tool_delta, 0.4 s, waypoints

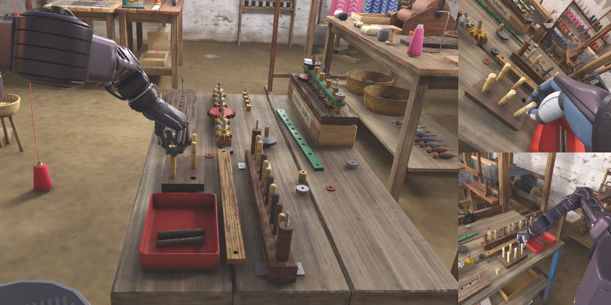R -101 388 809, 0 100 0, 100 0 6, 3, tips 13 31 103, 21 49 105, 5 45 104, -8 34 52, -18 33 47. Base. Camera 482, 2 43 90, 100 -5 0

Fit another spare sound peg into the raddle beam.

R501569469500500500497t501509497i498491497m500497499r500500497l500500497 B500500500
